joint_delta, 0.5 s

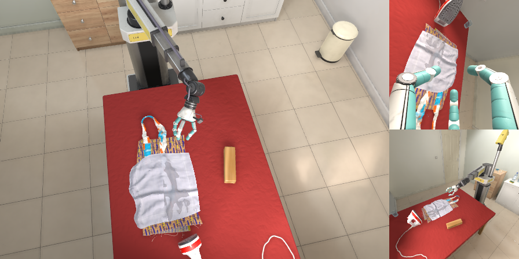R joints -18 119 119 -45 -61 125, 857 103 355, 66 -44 -61, -23 -89 39, 60, tips 0 -38 147, 33 19 147, -33 19 147. Torso joints 786. Camera 1444 39 1603, -44 10 -89, 20 98 1

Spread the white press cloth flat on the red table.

R502501501513496492501t500500500i500500500m500500500 T442
